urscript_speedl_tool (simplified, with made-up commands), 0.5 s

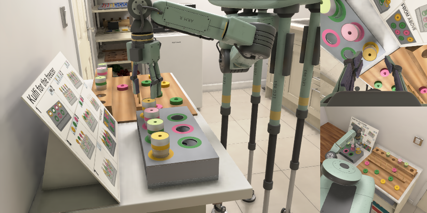R -57 292 866, 0 100 0, -85 0 52, 60. Base. Camera 1296, -2 37 93, 100 4 0

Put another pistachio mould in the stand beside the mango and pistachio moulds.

speedl(in_tool([-0.079, 0.193, -0.037, 0.00, 0.00, 0.00]), a=5)
rq_move(128)
set_base([0.000, 0.000, 0.000])
